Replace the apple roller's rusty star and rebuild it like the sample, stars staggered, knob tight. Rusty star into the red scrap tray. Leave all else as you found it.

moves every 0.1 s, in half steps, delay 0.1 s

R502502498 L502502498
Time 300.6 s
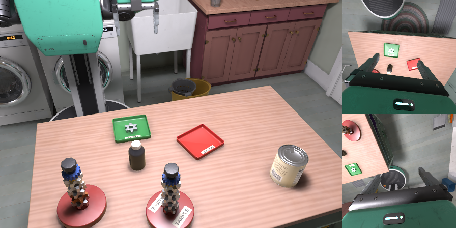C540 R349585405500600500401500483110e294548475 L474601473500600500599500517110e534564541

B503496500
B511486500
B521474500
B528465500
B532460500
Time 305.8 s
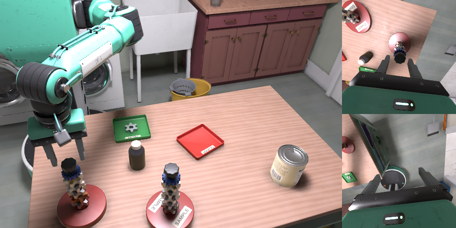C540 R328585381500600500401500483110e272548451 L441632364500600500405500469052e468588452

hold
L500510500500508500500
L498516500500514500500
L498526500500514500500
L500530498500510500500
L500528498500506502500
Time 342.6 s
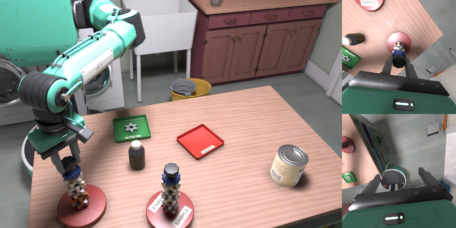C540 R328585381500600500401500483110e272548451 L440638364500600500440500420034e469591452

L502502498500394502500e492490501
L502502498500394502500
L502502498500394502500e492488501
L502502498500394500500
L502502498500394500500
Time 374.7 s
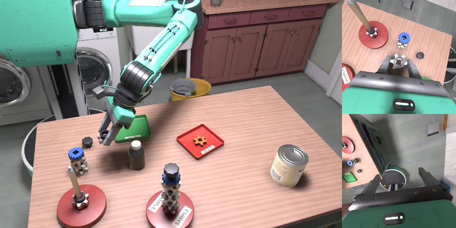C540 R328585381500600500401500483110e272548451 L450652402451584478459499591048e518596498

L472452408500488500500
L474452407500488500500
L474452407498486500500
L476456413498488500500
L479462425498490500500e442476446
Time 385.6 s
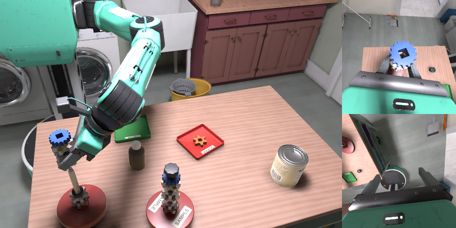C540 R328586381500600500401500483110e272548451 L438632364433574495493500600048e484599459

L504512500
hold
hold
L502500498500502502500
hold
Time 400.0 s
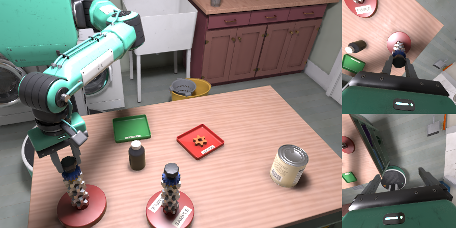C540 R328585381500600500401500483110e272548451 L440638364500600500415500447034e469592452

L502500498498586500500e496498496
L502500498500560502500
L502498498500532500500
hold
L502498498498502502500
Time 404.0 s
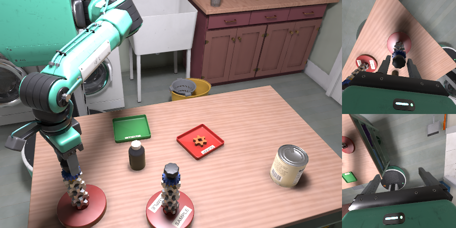C540 R328585381500600500401500483110e272547451 L440638364500600499428500570048e467582453

hold
L502504500500522500460e492494499
L502504500500548500460
L502504498500574500463
L502504500500594500500e498506496
L502504500500602500500
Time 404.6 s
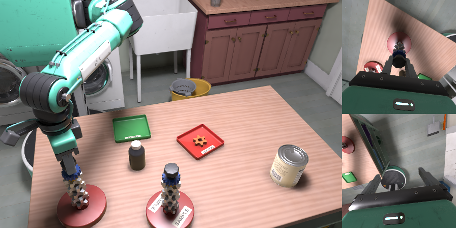C540 R328586381500600500401500483110e272548451 L440638364499600499455500590034e467583453

L502504500502604500500
L502504500500604500500e496506496
L502504500500606500500
L502504500500606498500
L502504500500604500500e496504496
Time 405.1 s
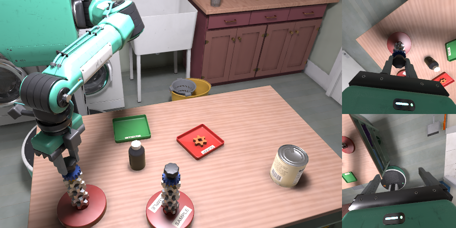C540 R328586381500600500401500483110e272548451 L440638364499600500550501587034e468586453

L502504500500604500500
L504504500500606498500
L504504500500604500500e494504494
L504504500500604498500
L504504500500604498500
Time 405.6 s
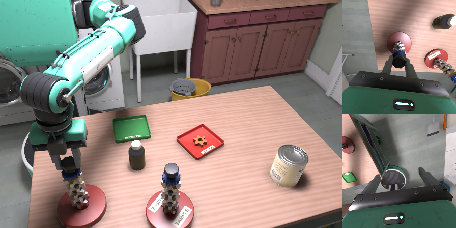C540 R328586381500600500401500483110e272547451 L440638364499600500600501506034e469588453

L504504500500604498500e494504496
L504504500500604498500
L504504500500606498500
L504504500500604498500e494504496
L504504498498604498500
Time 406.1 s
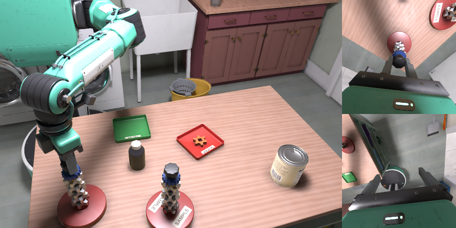C540 R327586381500600500401500483110e272548451 L440638364499600500560501420034e470590452

L504504498498606498500e494500496
L504504498498604498500
L504504498498604498500
L504504498498604500500e498500500
L504504498498604500500
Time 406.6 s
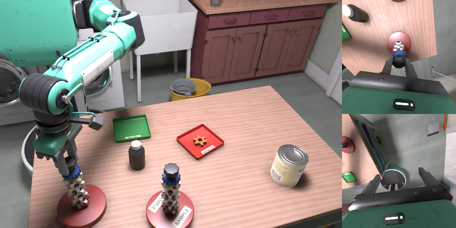C540 R327585381500600500401500483110e272547451 L440638364500600501466501406034e469592452

L504504498498606500500
L502504498498604502500e498502500
L502504498498602502500
L502504498498582502500
L502504498498560502500
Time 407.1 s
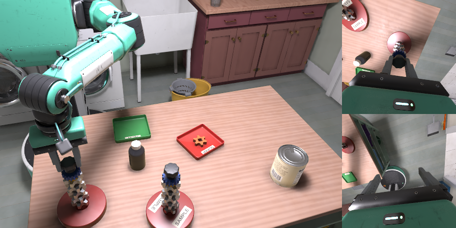C540 R328586381500600500401500483110e272548451 L440638364500600500403500476034e469593452

L502504498500532502500
L502504498500510502500
hold
hold
L502504498500478502514e494490500
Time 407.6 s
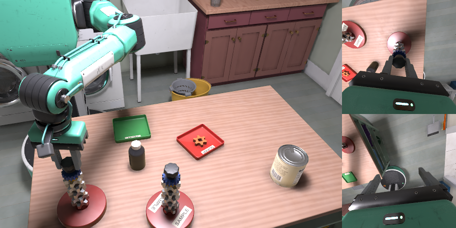C540 R328585381500600500401500483110e272548451 L440638364500600500400500504034e470594452

L502504498500452502500
L502504498500426502500
L502504498500404502500
L502502500500394500500e494490500
L502502500500392500500
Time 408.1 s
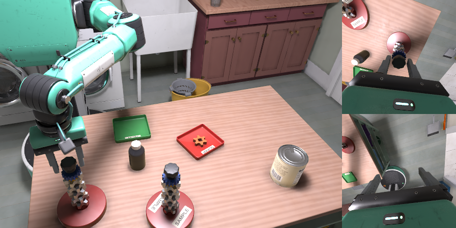C540 R328586381500600500401500483110e272548451 L440638364499600500411499454048e470593452

L502502498500394500500e492492501
L502504498500394502500
L502502498500394502500e492490499
L502504500500396500500
L502502500502396500500e490490501
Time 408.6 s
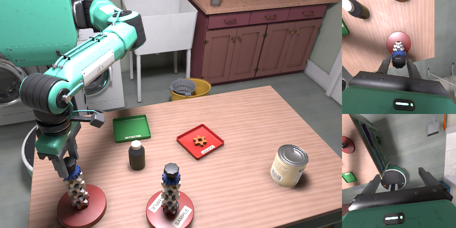C540 R328586381500600500401500483110e272548451 L440638364499600499493499400048e470591452

L502504498502394502500
L502502498500394502500e492490499
L502504498500394500500
L504502498500392500500e490488499
L502504498500392500500
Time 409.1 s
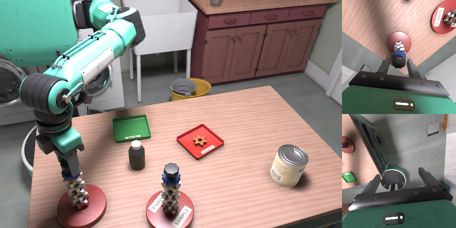C540 R328585381500600500401500483110e272548451 L440638364499600500580500440048e469590452

L502502500500394500500
L502504500500394502500e492488499
L504504500500394502500
L502502498500392502500
L502502498500394502500e490488499
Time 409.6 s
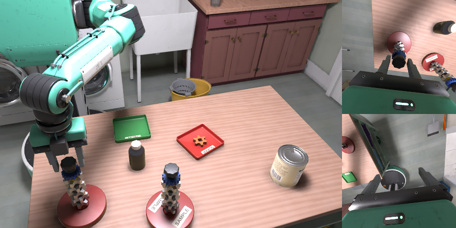C540 R328585381500600500401500483110e272547451 L440638364500600500593500536048e469587453

L502502498500394502500
L502502498500394500500e488486499
L502504500502394500500
L502504498500394502500e488488499
L502504498500392502500
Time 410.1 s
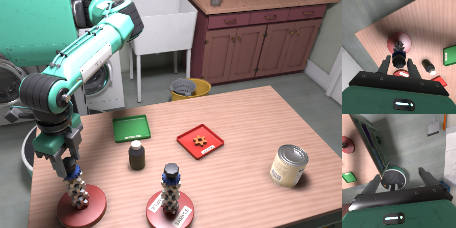C540 R328585381500600500401500483110e272547451 L440638364500600500520500598048e468585453

L502502498500394500500
L502502500500398500500e488484499
L502502500500416500500
L502502500500440500500
L504504498500468500500
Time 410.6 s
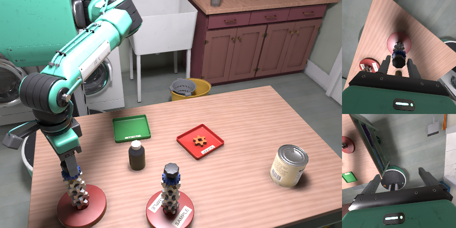C540 R328585381500600500401500483110e272548451 L440638365500600500433500574048e466582453

L504504498500490502500
hold
L502502498500500500500
L502502498500504500460
L502504498500522500460
